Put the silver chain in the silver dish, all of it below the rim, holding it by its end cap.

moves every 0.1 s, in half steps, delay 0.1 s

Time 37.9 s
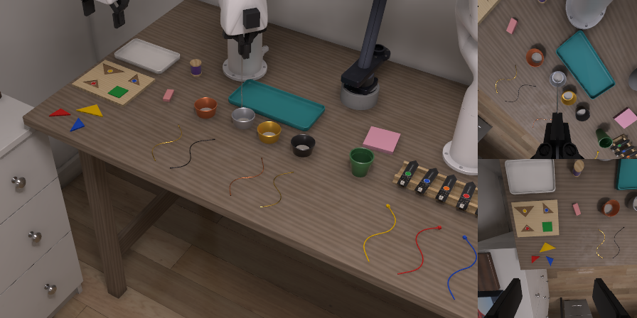C542 R423713613500600500582500443089e524641646 L506723594500600500594500534000e608646565

L502512499
L502528496
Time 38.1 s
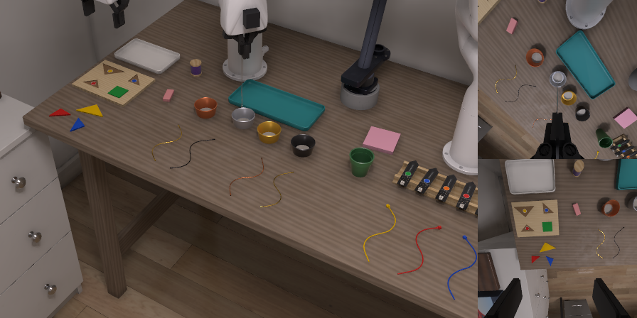C542 R423713613500600500582500443089e524641646 L506723594500600500594500534000e608646565

L502544493
L501552494
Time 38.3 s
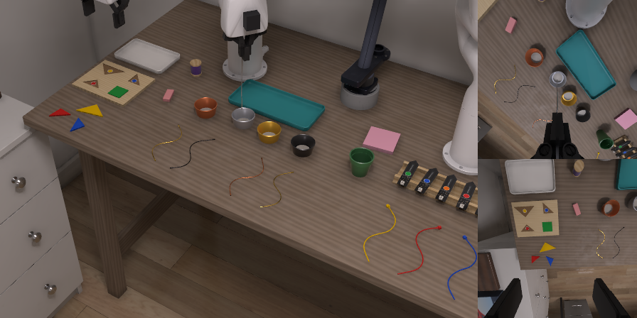C542 R423713613500600500582500443089e524641646 L506725594500600500594500534000e608646565

L500560497
L502570499
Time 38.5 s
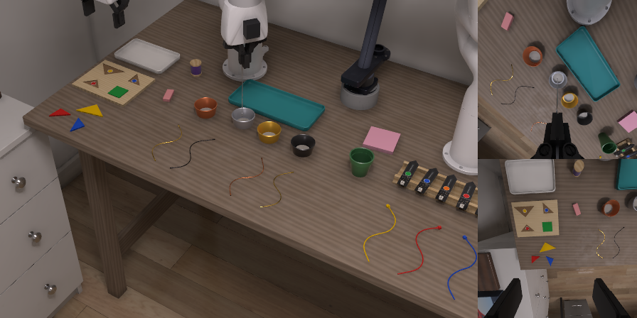C542 R423713613500600500582500443089e524641646 L506730593500600500594500534000e607646565

L502572499
L500572500
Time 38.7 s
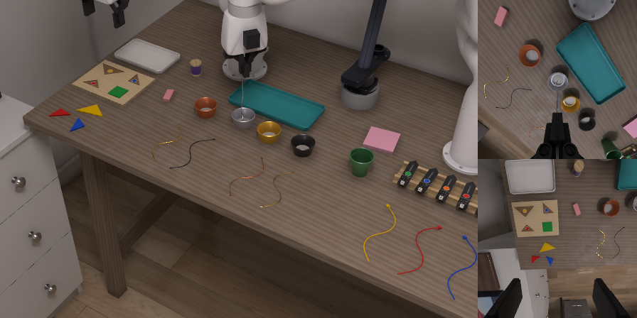C542 R423713613500600500582500443089e524641646 L506737593500600500594500534000e605647564

L498570501
L500572503
